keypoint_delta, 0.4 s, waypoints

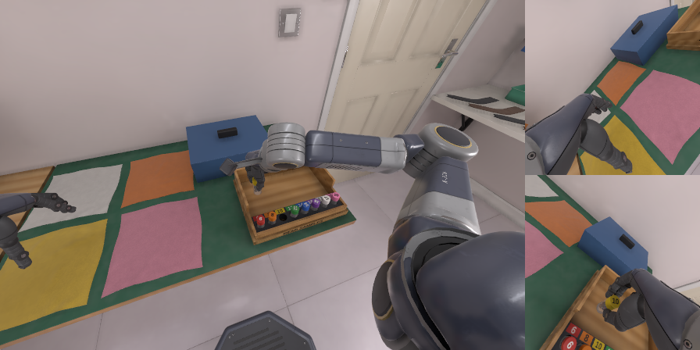R -17 412 364, 0 100 0, -38 0 93, 18, tips 15 29 124, 24 62 126, 6 63 125, -10 41 60, -21 40 54. L -442 365 184, 1 100 0, 2 0 -100, 96, tips 15 12 123, 21 -106 124, 4 -106 125, -13 -107 122, -28 -104 102. Base. Camera 558, 0 72 69, 100 0 0

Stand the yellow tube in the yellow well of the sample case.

R567507458496499513507499486t500504499i499498499m500497499r500500500l500500500 L500500500500500500500500500 B500500500
